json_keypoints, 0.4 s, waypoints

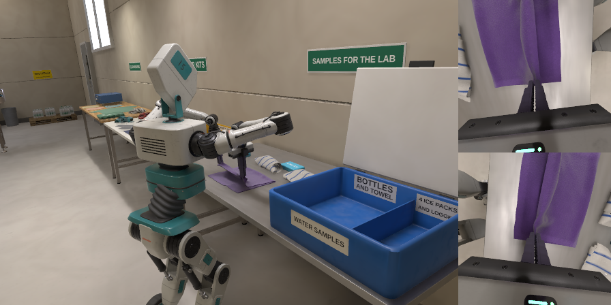R 356 -173 85, 15 8 -99, 93 -34 11, 3. L 475 80 82, 9 -7 -99, -93 35 -11, 5. Base. Camera -962 -1156 687, 75 60 -28, 61 -79 -7
{"right": {"points": [338.1, -182.2, 203.3, 344.9, -168.8, 83.7, 366.6, -176.8, 86.3]}, "left": {"points": [463.8, 88.3, 201.0, 463.2, 84.2, 80.4, 486.5, 75.5, 83.2]}, "base": [0.0, 0.0, 0.000]}

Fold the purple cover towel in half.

{"right": {"points": [318.5, -174.3, 171.4, 325.1, -161.0, 51.8, 345.8, -168.6, 54.1]}, "left": {"points": [445.5, 95.4, 169.9, 445.0, 91.3, 49.4, 466.9, 83.2, 51.9]}, "base": [0.0, -0.1, 0.000]}
